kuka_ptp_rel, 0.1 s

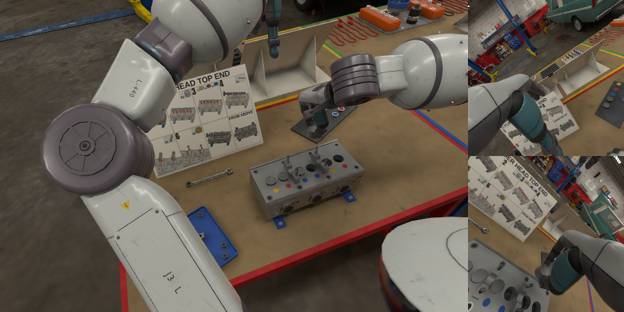R joints 148 45 -92 123 75 -93 73, 660 -113 218, 1 -16 -99, 100 0 1, 12, tips 21 36 153, 23 81 154, 9 56 78. L joints 156 22 -86 79 85 -91 57, 804 -16 438, 0 0 -100, -100 0 0, 119, tips 22 14 152, 30 -130 154, 6 -130 154. Torso joints 323. Base. Camera 169 248 752, 66 -16 -73, -32 -94 -9

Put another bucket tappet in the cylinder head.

R: PTP_REL {A1 0.15, A2 -0.73, A3 -0.03, A4 1.35, A5 0.29, A6 -0.13, A7 1.18}
R: GRIP(0.0)
L: PTP_REL {A1 -0.01, A2 0.08, A3 0.01, A4 0.07, A5 0.00, A6 0.02, A7 0.01}
